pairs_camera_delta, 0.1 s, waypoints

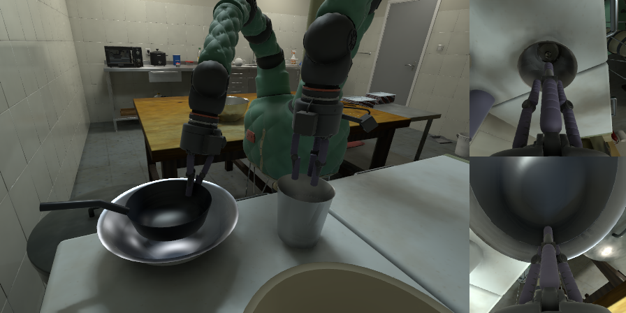R -96 76 565, -19 97 16, -98 -17 -14, 7. L 144 35 502, -3 92 40, -41 -37 83, 32. Camera 380, 3 -91 -40

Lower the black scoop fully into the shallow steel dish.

R: position x=-1 y=+32 z=+14 rotation rx=-0.7 ry=+0.2 rz=-0.6 grip=-7 | L: position x=+3 y=-68 z=-29 rotation rx=+0.5 ry=+0.1 rz=+0.0
